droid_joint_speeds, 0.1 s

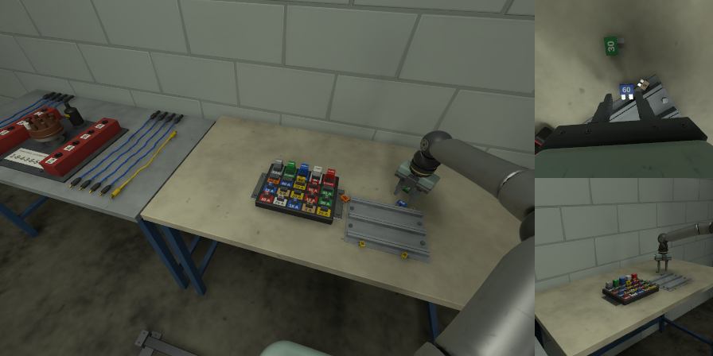R joints 41 67 61 72 -57 72 -128, 670 -127 44, 0 0 -100, -54 -84 0, 41. Torso joints 519. Base. Camera 10 173 688, 67 20 -71, 28 -96 0

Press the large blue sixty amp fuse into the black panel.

[0.02, 0.06, -0.06, 0.00, -0.02, -0.07, 0.01, 0.63, 0.000, 0.000, 0.000, 0.00]
